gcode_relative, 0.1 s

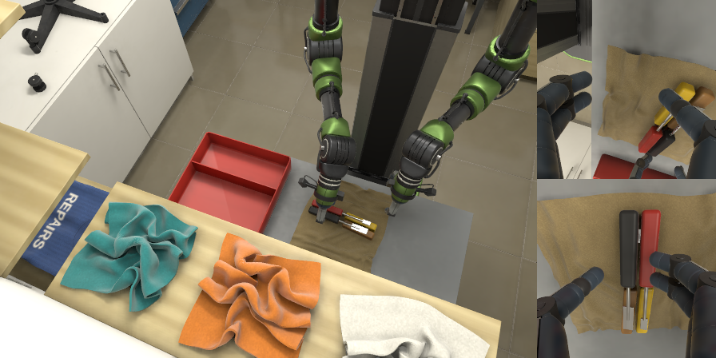R 458 -78 71, 0 1 -100, -100 0 0, 46, tips 0 -32 145, 12 31 146, -12 31 146. L 363 90 97, -20 -14 -97, 97 8 -21, 68, tips 0 42 146, 12 -42 147, -12 -43 147. Base. Camera 951 33 1183, -42 -24 -88, -38 92 -8

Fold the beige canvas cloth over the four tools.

T1 G91 G1 X7.6 Y-1.0 Z0.0 A0.4 B0.1 C0.0 S42.2
T1 M100 (thumb) 0.0 -1.8 0.0
T1 M100 (index) 0.0 2.6 0.0
T1 M100 (middle) 0.0 2.0 0.0
T2 G91 G1 X14.1 Y-3.7 Z-1.7 A0.4 B-1.2 C-0.4 S47.3
T2 M100 (thumb) 0.0 -3.7 -0.1
T2 M100 (index) 0.0 3.4 -0.1
T2 M100 (middle) 0.0 4.4 -0.1
